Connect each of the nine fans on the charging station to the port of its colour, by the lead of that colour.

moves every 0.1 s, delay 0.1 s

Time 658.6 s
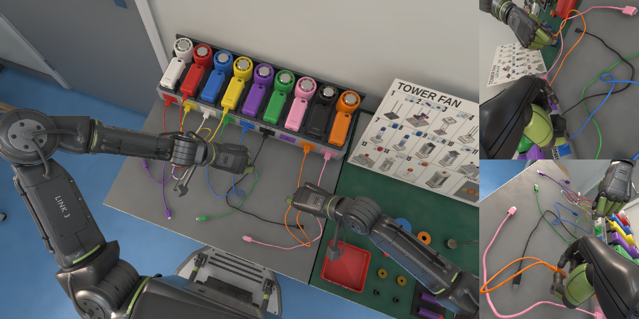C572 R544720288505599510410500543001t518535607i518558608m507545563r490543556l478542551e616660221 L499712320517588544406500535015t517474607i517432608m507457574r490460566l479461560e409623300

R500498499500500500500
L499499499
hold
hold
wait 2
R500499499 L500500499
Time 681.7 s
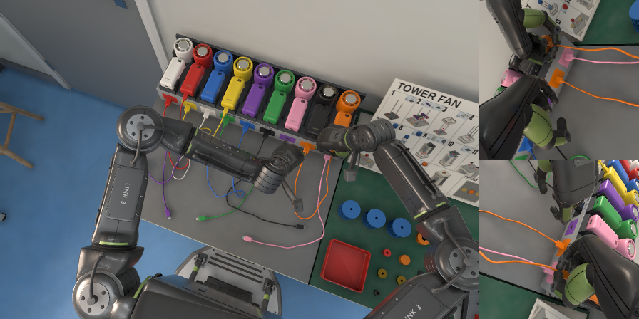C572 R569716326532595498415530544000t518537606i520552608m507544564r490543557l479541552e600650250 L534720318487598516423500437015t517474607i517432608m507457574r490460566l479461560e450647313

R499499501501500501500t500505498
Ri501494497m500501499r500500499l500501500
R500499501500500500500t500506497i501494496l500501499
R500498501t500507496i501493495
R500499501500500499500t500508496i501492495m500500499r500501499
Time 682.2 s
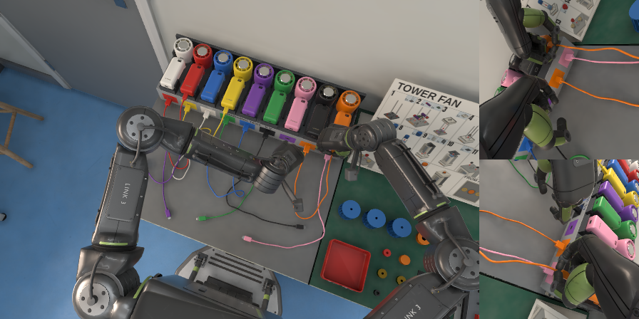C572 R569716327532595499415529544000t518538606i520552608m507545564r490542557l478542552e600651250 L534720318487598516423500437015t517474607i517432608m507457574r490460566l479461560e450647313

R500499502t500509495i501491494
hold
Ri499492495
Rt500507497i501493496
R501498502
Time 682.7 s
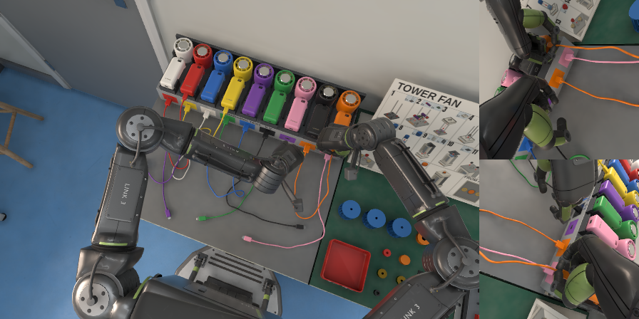C572 R569716327532595499415530544000t519538606i520552608m507545563r490543556l478542551e600651250 L534720318487598516423500437015t517474607i517432608m507457574r490460566l479461560e450647313

hold
Rt500509496i500492495m500500501r500499501l500500501
L500499499501500500500
Rt500510495i500491494r499500500 L506497496504506499500
L512496493507513497500
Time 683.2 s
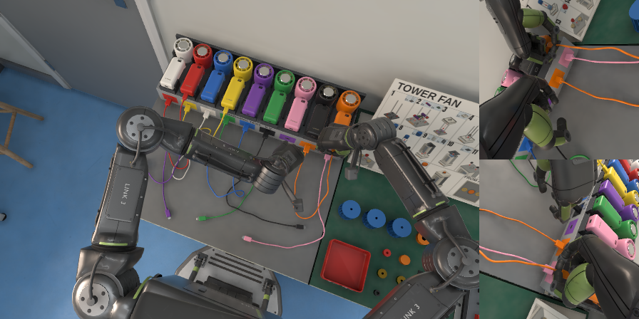C572 R569716327532595499415530544000t519538607i520552609m507545564r490542557l478542552e600651250 L534720318488598517422501438015t517474607i517432608m507457574r490460566l479461560e450647313

L517495490510519494500e503499499
L521494487512523493500
L523493486514525493500
L524494486514525493500t500499500i500501500
L524495488513525492500
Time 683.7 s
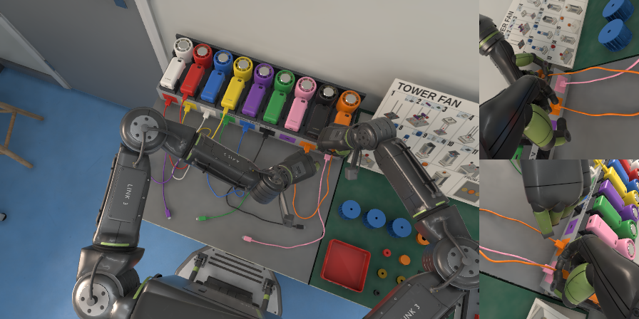C572 R569716327532595499415529544000t519538606i521552609m507545564r489543557l478542552e600651250 L545717313507593537406519471015t517474607i517432608m507457574r490460566l479461560e451647313

L524496489512524493500
L525501495509517495500e508510500
L526505500506510496500e516512498
R500499501 L524507503
L519506504500501499500
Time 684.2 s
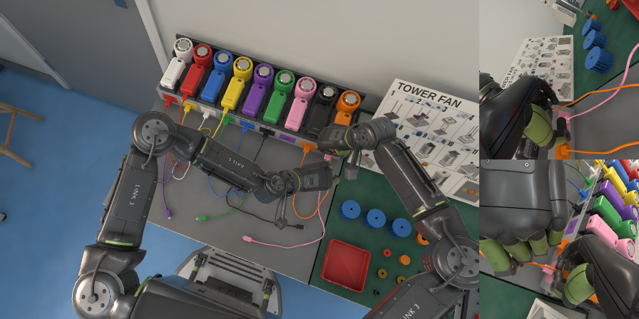C572 R569716327532595499415530544000t519538606i521552609m507545564r489543557l478542552e600651250 L562717310532582547405531512013t517473607i517433608m507457574r490460566l479461560e458654313

L510504503
hold
hold
hold
L500502501
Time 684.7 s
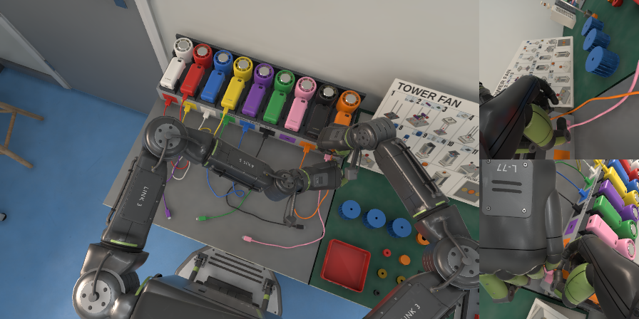C572 R569716327532595499415530544000t519538606i521552609m507545564r489543557l478542552e600651250 L566719311533582547406531512013t517473607i517433608m507457574r490460566l479461560e460656313

L501506502t500498499i500503499m500500499r500500499l500500499
L502508503t500499500i500501500m499500500r500501500l501500500
L502508503t500497499i500503499m500500499r500500499l500500499
L502508503t500500501i500500501m500500501r500500501l500500501
L501507502t500498499i500503499m500499500r500500499l500500499
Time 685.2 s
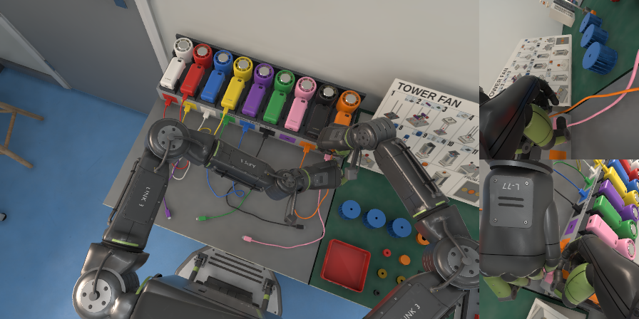C572 R569716327532595499415529544000t519538606i521552609m507545564r489543557l478542552e600651250 L567723312533582547406531512010t517471606i518435607m506457573r490460566l479461559e461660312

L500503501t500501500i500500501m500500501r500500501l500500501
Lt501500500
Li500499500
L499499500t500496501i500505500
Lt500495500
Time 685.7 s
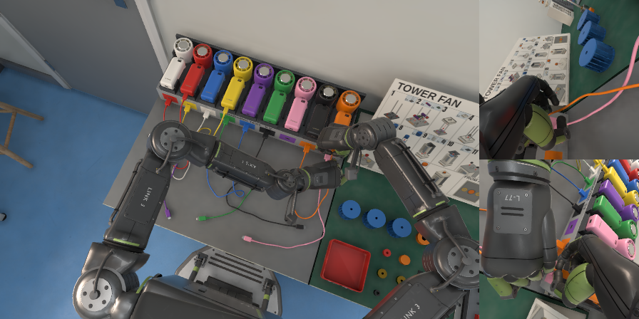C572 R569716327532595499415529544000t519538606i521552609m507545564r489543557l478542552e600651250 L568725313533582547406531512009t518470606i518436608m506457574r490460567l478461560e461661312

Li501505500
Li501505500
Lt500498500i501505500
Li501505500
Lt500497500i501505499
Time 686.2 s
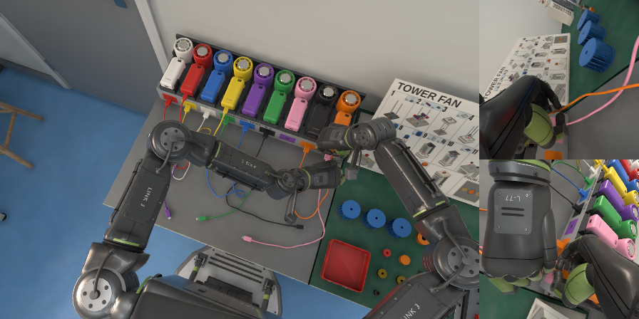C572 R569716327532595499415529544000t519538606i521552609m507545564r489543557l478542552e600651250 L568725313533582547406531512000t518465606i519444608m506457574r490460567l478461560e461661312

Lt500497500i500505499
Lt500497500i500505499
Lt499497500i500504499
Lt500495499i501505498
Lt499499499i500501499
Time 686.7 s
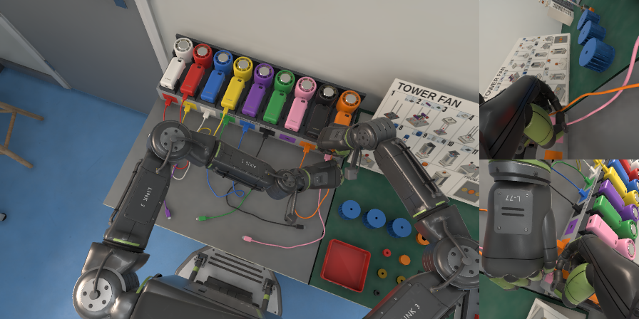C572 R569716327532595499415529544000t519538606i521552609m507545564r489543557l478542552e600651250 L568725313533582547406531512000t518463607i519448609m506457574r490460567l478461560e461661312

Lt500496497i501505497m500500499r500500499l501500499
Lt501493495i502508495m500500497r500500497l501500497
Lt501490495i502510494
Lm500500497r500500497l501500497
Lm500500497r500500497l500500497
Lm500500497r500500497
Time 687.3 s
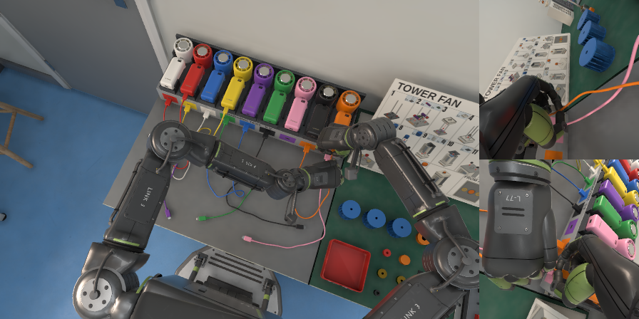C572 R569716327532595499415529544000t519538606i521552609m507545564r489543557l478542552e600651250 L568725313533582547406531512000t518463606i520449608m506457571r490460563l479461556e461661312

Lm500500497r500500497l500500498
Lm500500497r500500497l500499498
Lm500500497l500499498
Lr500500498
Lt500494496i501505496m500500501r500500501l501501501
Lt499499499i499497499m500500506r500500502l501501504
Lt499503500i498492500m500500506r500500505l500501503
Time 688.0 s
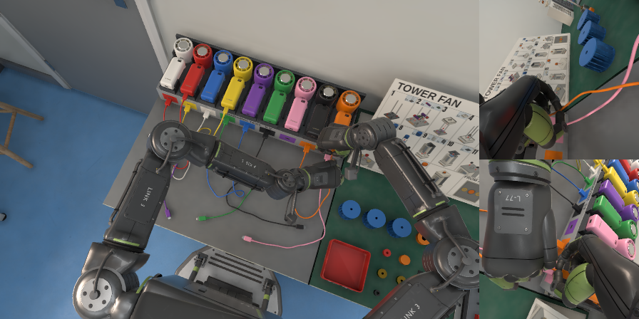C572 R569716327532595499415529544000t519538606i521552609m507545564r489543557l478542552e600651250 L568725313533582547406531512000t518463606i520448608m506457566r491460559l479460553e461661312

Li498492500m500500506l500500502
Lt500504501i499494501m500499503l500500502
Lt500502500i500498500m500500502r500500502
L499498499m500500501l500500502
L498497498t500495500i500505500r499500502l500500502
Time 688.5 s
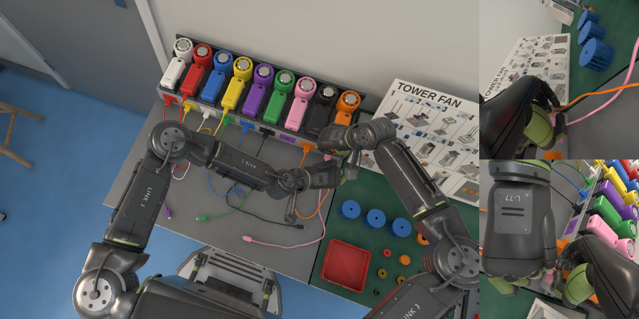C572 R569716327532595499415529544000t519538606i521552609m507545564r489543557l478542552e600651250 L568725313533582547406531512003t517466606i518440608m507457574r491460564l479461557e461661312

Li500505500l500500502
L499498500i500505500
Li501505500
Li501505500
Lt500499499i501505499
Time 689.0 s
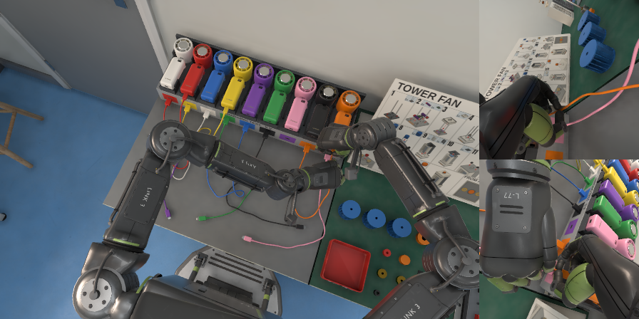C572 R569716327532595499415529544000t519538606i521552609m507545564r489543557l478542552e600651250 L568724313533582547406531512000t518462607i519446608m507457574r490460566l479461560e461661312

Lt500496499i501505498
Lt500495499i501505498
Lt500498500i500502499
Lt500497497i500504497l500500499
Lt500493496i501508495m500500497r500499498l500500497
Lt501490494i502510493r500500497l501500497
Lm500500497
Lm500500497r500500497l501499498
Li502509494m500500497r500500497l501499498
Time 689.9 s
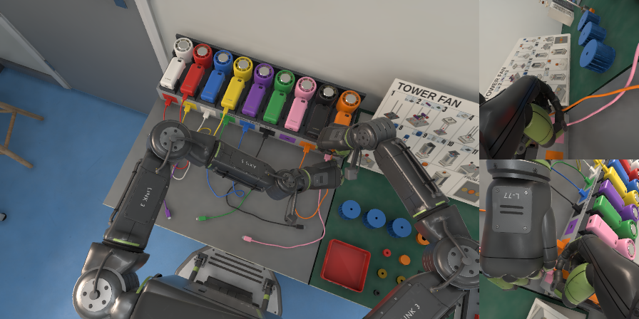C572 R569716327532595499415529544000t519538606i521552609m507545564r489543557l478542552e600651250 L568724313533582547406531512000t518461606i519448608m507457569r490460561l479460555e461661312

Lm500500497l500500498
Lm500500497r500499497l500500498
Lm500500497l500500498
Lm500500497r500499497l500499498
Lt501491495
Lt500494496i501505496m500500501r500500501l500500501
Lt500500499i500498499m500500505l501502503
Lt500505500i499492500r500500505l501501505
Li499492500m499500508r500501504
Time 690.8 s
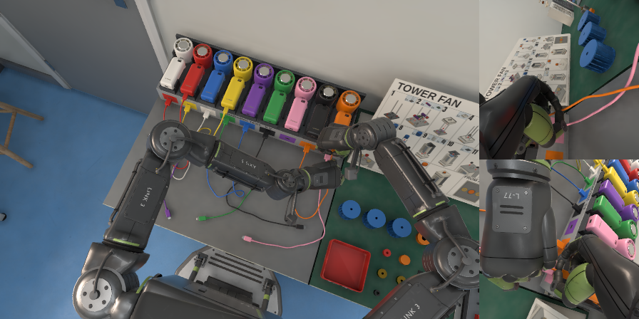C572 R569716327532595499415529544000t519538606i521552609m507545564r489543557l478542552e600651250 L568724313533582547406531512000t518461606i519447607m507457568r490459559l479461554e461661312

Lt500505500i499493500r500500503l500500502
Lt500502500i500498500m500500502r500500502l500500502
Lm500500501r500500502
Lr500500502l500500502
L499500501r500500502
L500502501
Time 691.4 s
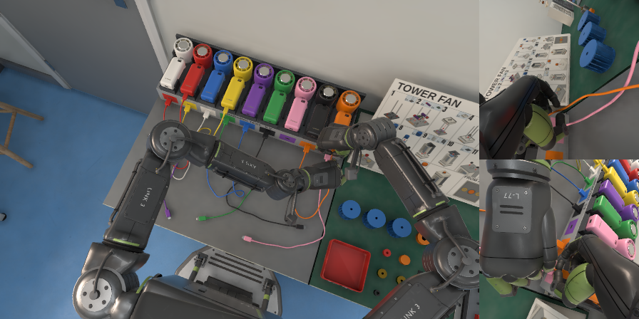C572 R569716327532595499415529544000t519538606i521552609m507545564r489543557l478542552e600651250 L568724313533582547406531512003t518466606i518440608m506457574r490460565l478461559e461661312

hold
hold
Lt500496500i500505500
hold
L499499500i501505500
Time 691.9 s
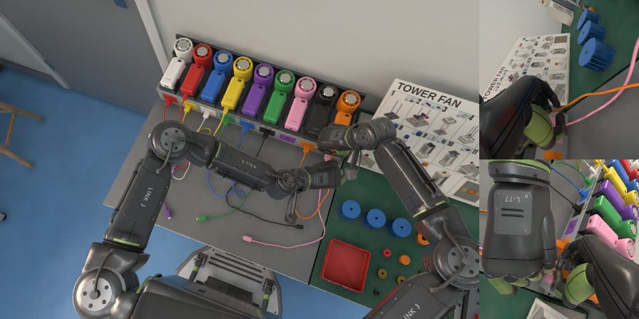C572 R569716327532595499415529544000t519538606i521552609m507545564r489543557l478542552e600651250 L568725313533582547406531512000t518464606i518442608m506457574r490460566l478461560e461661312

Lt500498500i501505500
Li501505500
Lt499498500i500505499
Lt499496500i500505499
Li501505498
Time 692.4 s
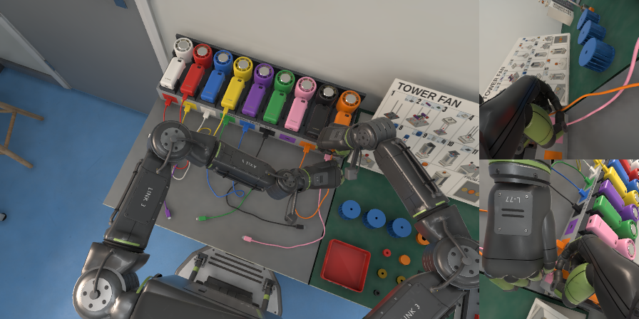C572 R569716327532595499415529544000t519538606i521552609m507545564r489543557l478542552e600651250 L568725313533582547406531512000t517462607i519447609m506457574r490460566l478461560e461662312

Lt500499499i500502498
Lt501496497i501506496m500499499r500500499l501500499
Lt501492495i502509494m500500497r500500497l501500497
Lt501490495i502510494m500500497
Lm500500497r500500497l501500497
Lm500500497r500500497l501500498
Lm500500497l500500498
Lm500500497r500500497l500500498
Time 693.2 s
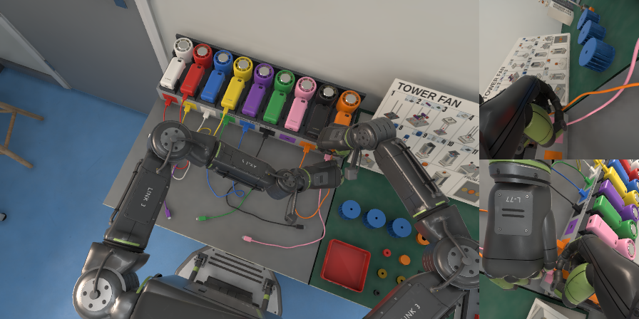C572 R569716327532595499415529544000t519538607i521552609m507545564r489543557l478542552e600651250 L568725313533582547406531512000t518460606i520449608m506457568r490460561l479461555e461661312

Lm500500497l500500498
Lm500500497r500499497l500499498
Lm500500497l500499498
hold
Lt500496497i500503496m500500501r500500501l500500501
Lt500504499i499494499m500500506r500500504l500500503
Lt500509501i498489500m500500509r500501504l500501503
Lt500510502i498488501r500500507l500501506
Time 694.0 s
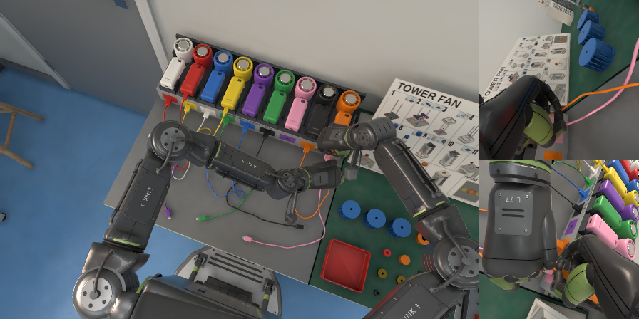C572 R569716327532595499415529544000t519538607i521552609m507545564r489543557l478542552e600651250 L568725313533582547406531512000t517462605i519445607m506457568r491459560l478460554e461661312

Li499492501m500499504
Li500497500
Lm500500501
Li500501500
L499500501t500500499
L499501501t500495499i500505500
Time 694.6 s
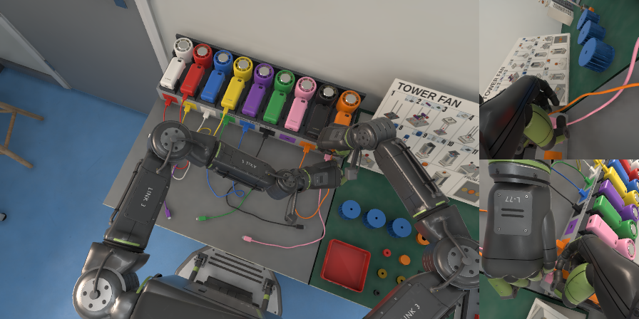C572 R569716327532595499415529544000t519538607i521552609m507545564r489543557l478542552e600651250 L568725313533582547406531512009t517470607i518436608m506457574r491459566l478461559e461662312

Lt500495500
Li501505500
Li501505500
Lt500499500i501505500
Lt500498500i500505500
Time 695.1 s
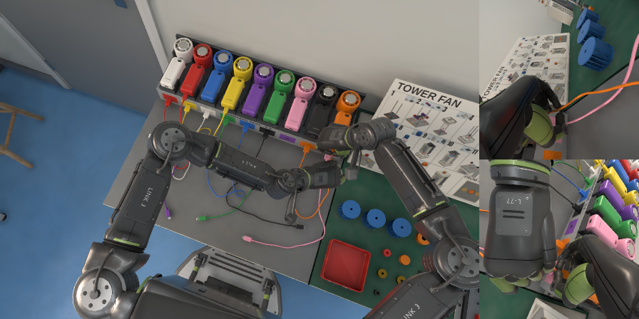C572 R569716327532595499415529544000t519538607i521552609m507545564r489543557l478542552e600651250 L568725313533582547406531512000t517465607i519444608m506457574r491459566l478461559e461662312

L499499500t500497500i500505500
Lt500497500
Lt500497500i501505499
Lt500496499i501505498
Lt500495499
Lt500497498i500503498
Lt500494496i501506496m500500498r500500498l501500498
Lt501491494i502509493m500500497r499500497
R498497499 L497498498i502510494m500500497l501500497
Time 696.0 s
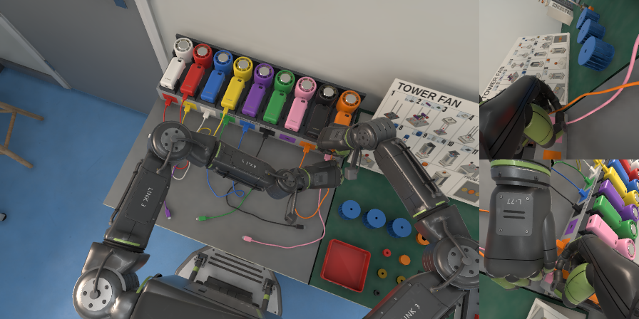C572 R569716327532595499415529544000t519538607i521552609m507545564r489543557l478542552e600651250 L568726313533582547406531512000t518462607i519448608m507457573r491459565l479461558e461662312

R496495496 L495496495t501491495m500500497r500500497
R492491492 L492492490m500500497r500500497l501500498e496491501
R488488486t500508496i500492495m500500499r500500499l500500499 L488489485m500500497l501500498
R485484481t500505497i500495496m500499501r500499501l501499501 L485485481m500500497r500500497l500500498
R483482479t499500499i499501498m500499507r501498504l501498505 L483483478m500500497l500500498
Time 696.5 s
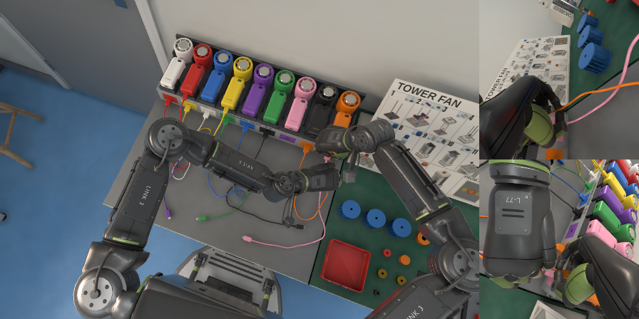C572 R565712323532595499415529544000t518538607i520552609m507545563r489543556l478542551e602647247 L564722309533582547406531511000t518462606i520449608m507456568r490460561l479461555e458658313

R482480479499497503500t500491500i499513499r501497507l501498507e505489489 L482483478m500500497r500499497l500500498
R483481480497495506500t499489501i498514499m500500506r500499507 L484485479m500500497l500499498
R487482483496492510500t500490501i498511500m500500505l500499504 L487487483r500499498
R490484487495489513500t500496500i499503500r500500502l500500502 L490490488m500499498l500499499
R494487492495488515500t500500499r500500502 L494494493r500499499l500499499e500493499
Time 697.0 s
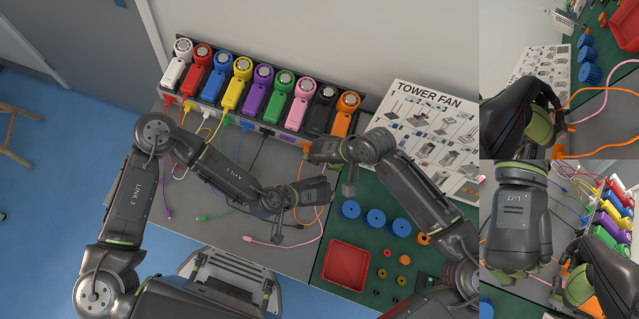C572 R557703312521598498409521535012t517528607i517566608m507544573r490540565l478539559e605646242 L556714298533582547406531512000t518462606i520449608m507456564r490459557l479460552e454653314

R496489496495487515500r500500501 L496496496m500499499
R498492498495489513500 Lr499499499l500499499
R498495499496492510500 Lr499499499
R498497500498496505500
hold
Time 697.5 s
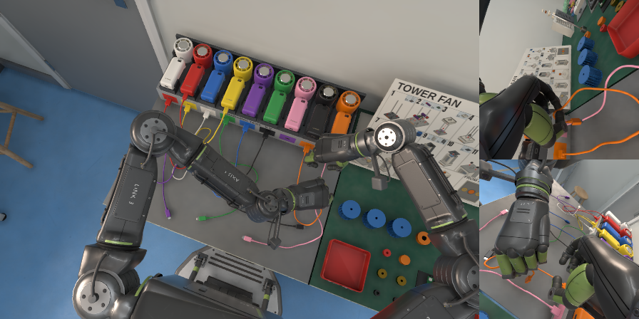C572 R555699311499600492401500515011t517528606i517566608m507544574r490540566l478539560e605652244 L555713297533582547406531511000t518462606i520449608m507455563r490457556l478458551e454652313

R499499499500500500500
hold
hold
hold
hold
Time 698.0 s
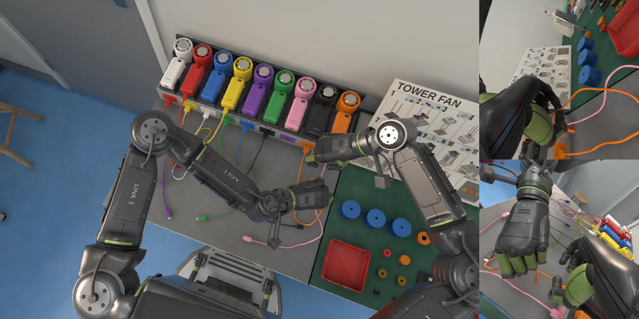C572 R555698311498600492401500515011t517528606i517566608m507544574r490540566l478539560e605652244 L555713297533582547406531511000t518462606i520449608m507455563r490457556l478458551e454652313

hold
hold
hold
hold
hold
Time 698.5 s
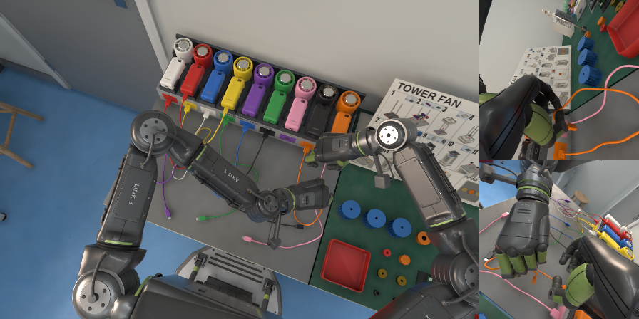C572 R555698311499600492401500515011t517528606i517566608m507544574r490540566l478539560e605652244 L555713297533582547406531511000t518462606i520449608m507455563r490457556l478458551e454652313

hold
hold
R498510502494497498500
R496522504487495495500
R495531506484493493500e471508535
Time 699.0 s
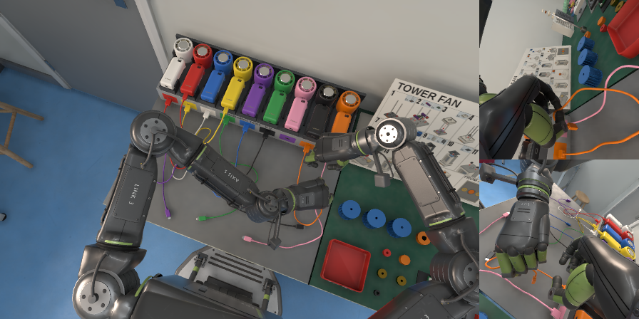C572 R555702311501599485401503512011t517528606i517566608m507544574r490540566l478539560e601654250 L555713297533582547406531512000t518462606i520449608m507455563r490457556l478458551e454652313

R495535505483493493500
R497531499487495495500
R498525493493497497500
R500520490
R500516491
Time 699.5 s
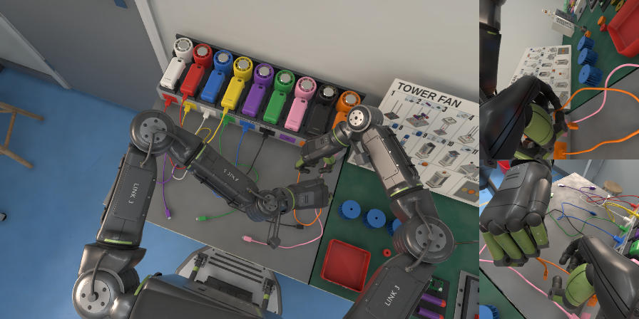C572 R554718310512592464401513501011t517528606i517566608m507544574r490540566l478539560e592661259 L555713297533582547406531511000t518462606i520449608m507455563r490457556l478458551e454652313

R501508495
hold
hold
hold
R499501498497497498500
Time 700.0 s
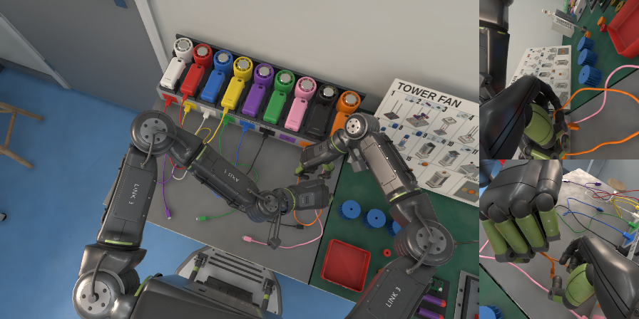C572 R555722309512593464401513501011t517528606i517566608m507544574r490540566l478539560e593662259 L555713297533582547406531511000t518462606i520449608m507455563r490457556l478458551e454652313

R499504496493495496500i500499500
R499507495491493494500
R500508495490492493500
R500507495492493494500e480502515
R499504496494495496500
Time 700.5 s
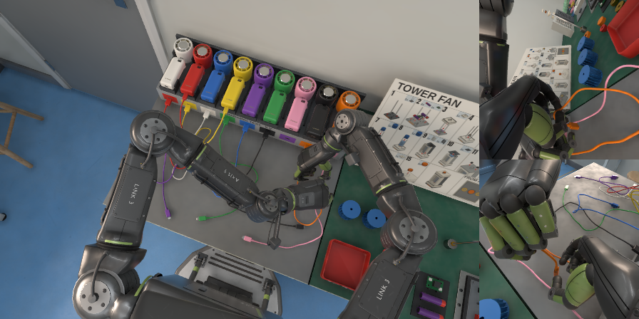C572 R555725306525585453403521487011t517528606i518565608m507544574r490540566l478539560e584664266 L555713297533582547406531511000t518462606i520449608m507455563r490457556l478458551e454652313

R499501498496498498500
hold
R500499499500500499500
hold
hold
